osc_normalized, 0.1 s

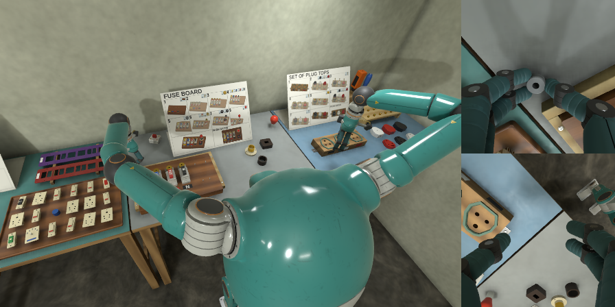R 302 -443 172, 1 -1 -100, -74 67 -1, 63, tips 0 -40 145, 12 39 147, -12 40 147. L 587 420 22, 0 0 -100, -59 -81 0, 12, tips 0 15 145, 12 -16 147, -12 -14 146. Base. Camera -220 305 856, 63 -28 -72, -35 -93 6

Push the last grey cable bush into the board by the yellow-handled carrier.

[0.000, 0.000, 0.000, 0.000, 0.000, 0.000, 0.00, 0.000, 0.000, 0.000, 0.000, 0.000, 0.000, 0.000, 0.000, 0.000, 0.000, 0.000, 0.000, 0.000, 0.000, 0.000, 1.00, 0.000, 0.000, 0.000, 0.000, 0.000, 0.000, 0.000, 0.000, 0.000, 0.000, 0.000, 0.000]
